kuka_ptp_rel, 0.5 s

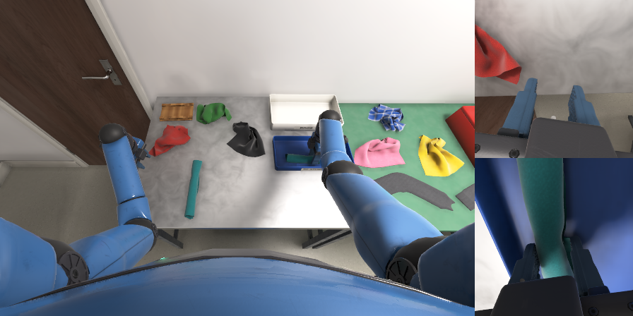R joints 14 38 38 -3 -86 -103, 578 -347 26, -18 -1 -98, 98 0 -18, 39. L joints 23 14 93 4 -99 -130, 516 382 111, 15 -1 -99, -94 32 -14, 40. Torso joints 806. Base. Head 0 60. Camera 97 0 865, 50 0 -87, 0 -100 0

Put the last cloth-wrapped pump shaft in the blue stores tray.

R: PTP_REL {A1 0.00, A2 -0.03, A3 0.00, A4 0.03, A5 0.07, A6 -0.02}
R: GRIP(44.7)
L: PTP_REL {A1 0.02, A2 -0.02, A3 0.05, A4 0.01, A5 -0.02, A6 -0.01}
